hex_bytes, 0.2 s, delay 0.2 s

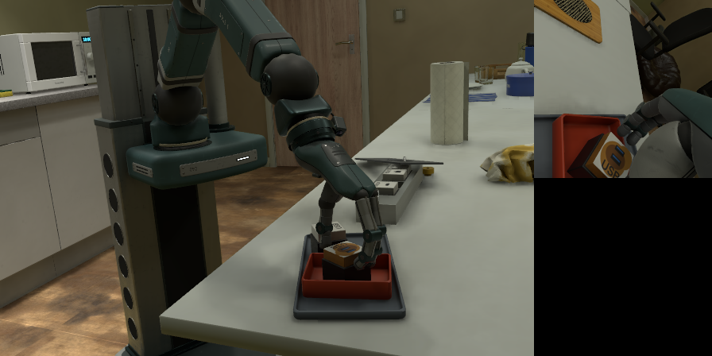R 82 263 651, -10 99 -5, 55 1 -83, 63, tips 15 8 125, 21 85 125, 4 85 125. Base. Camera 318, -2 24 97, 100 8 0

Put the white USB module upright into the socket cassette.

7E17F36ED80080080059E800800800800800800800800800800800800
